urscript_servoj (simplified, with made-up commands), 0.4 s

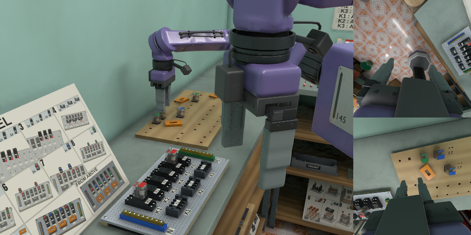R joints 119 85 64 95 -50 -113 84, 456 -509 111, 1 1 -100, -61 -79 -1, 31. L joints 155 16 20 74 11 -105 46, 542 249 330, 0 0 -100, 0 -100 0, 94. Torso joints 722. Camera 743 604 549, -26 -88 -39, -96 29 1
right: servoj([2.0742, 1.4888, 1.1242, 1.6517, -0.8732, -1.9758, 1.4664])
right: rq_move(171)
left: servoj([2.7110, 0.2799, 0.3406, 1.2940, 0.1895, -1.8277, 0.8109])
left: rq_move(0)
set_torso([0.722])

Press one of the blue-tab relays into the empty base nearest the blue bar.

right: servoj([2.0620, 1.5263, 1.0914, 1.4129, -0.9293, -1.9334, 1.1534])
